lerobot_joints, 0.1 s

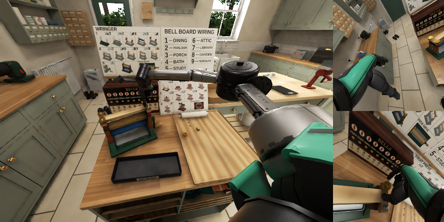R joints 100 37 -103 79 -116 68 -110, 638 -207 229, 1 1 -100, 94 -35 0, 30, tips 13 16 124, 18 80 126, 7 43 69, -10 41 60, -22 39 54. L joints 7 120 25 105 113 -74 26, 419 338 505, 0 0 -100, -100 0 0, 96, tips 15 12 123, 21 -106 124, 4 -106 125, -13 -107 122, -28 -104 102. Torso joints 360. Base. Head -29 35. Camera 90 -43 573, 70 -40 -59, -49 -87 1
{"right_j1.pos": 100.1, "right_j2.pos": 37.5, "right_j3.pos": -102.6, "right_j4.pos": 79.0, "right_j5.pos": -116.4, "right_j6.pos": 67.5, "right_j7.pos": -110.1, "right_grip.pos": 31, "right_thumb_x.pos": 12.8, "right_thumb_y.pos": 16.5, "right_thumb_z.pos": 124.1, "right_index_x.pos": 17.7, "right_index_y.pos": 79.5, "right_index_z.pos": 125.7, "right_middle_x.pos": 6.8, "right_middle_y.pos": 42.9, "right_middle_z.pos": 69.1, "right_ring_x.pos": -9.8, "right_ring_y.pos": 41.2, "right_ring_z.pos": 59.8, "right_little_x.pos": -21.6, "right_little_y.pos": 38.9, "right_little_z.pos": 54.4, "left_j1.pos": 7.2, "left_j2.pos": 120.2, "left_j3.pos": 24.5, "left_j4.pos": 104.6, "left_j5.pos": 112.9, "left_j6.pos": -74.4, "left_j7.pos": 25.8, "left_grip.pos": 100, "left_thumb_x.pos": 15.0, "left_thumb_y.pos": 12.0, "left_thumb_z.pos": 123.1, "left_index_x.pos": 21.1, "left_index_y.pos": -105.7, "left_index_z.pos": 124.2, "left_middle_x.pos": 4.0, "left_middle_y.pos": -106.2, "left_middle_z.pos": 125.3, "left_ring_x.pos": -12.5, "left_ring_y.pos": -106.9, "left_ring_z.pos": 121.5, "left_little_x.pos": -28.1, "left_little_y.pos": -104.4, "left_little_z.pos": 102.2, "t1.pos": 359.9, "forward.pos": 0.0, "left.pos": 0.0, "turn_left.pos": 0.0, "pan.pos": -29.3, "tilt.pos": 34.9}

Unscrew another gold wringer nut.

{"right_j1.pos": 101.1, "right_j2.pos": 31.9, "right_j3.pos": -104.8, "right_j4.pos": 74.8, "right_j5.pos": -117.0, "right_j6.pos": 76.6, "right_j7.pos": -95.6, "right_grip.pos": 33, "right_thumb_x.pos": 14.0, "right_thumb_y.pos": 14.3, "right_thumb_z.pos": 123.8, "right_index_x.pos": 15.4, "right_index_y.pos": 79.1, "right_index_z.pos": 125.4, "right_middle_x.pos": 5.8, "right_middle_y.pos": 43.5, "right_middle_z.pos": 73.5, "right_ring_x.pos": -9.8, "right_ring_y.pos": 40.7, "right_ring_z.pos": 64.4, "right_little_x.pos": -21.6, "right_little_y.pos": 39.5, "right_little_z.pos": 57.3, "left_j1.pos": 7.2, "left_j2.pos": 120.2, "left_j3.pos": 24.5, "left_j4.pos": 104.7, "left_j5.pos": 112.8, "left_j6.pos": -74.3, "left_j7.pos": 25.9, "left_grip.pos": 100, "left_thumb_x.pos": 15.0, "left_thumb_y.pos": 12.0, "left_thumb_z.pos": 123.1, "left_index_x.pos": 21.1, "left_index_y.pos": -105.6, "left_index_z.pos": 124.2, "left_middle_x.pos": 4.0, "left_middle_y.pos": -106.2, "left_middle_z.pos": 125.3, "left_ring_x.pos": -12.5, "left_ring_y.pos": -106.9, "left_ring_z.pos": 121.5, "left_little_x.pos": -28.1, "left_little_y.pos": -104.4, "left_little_z.pos": 102.2, "t1.pos": 360.5, "forward.pos": 0.0, "left.pos": 0.1, "turn_left.pos": 0.0, "pan.pos": -29.3, "tilt.pos": 34.9}
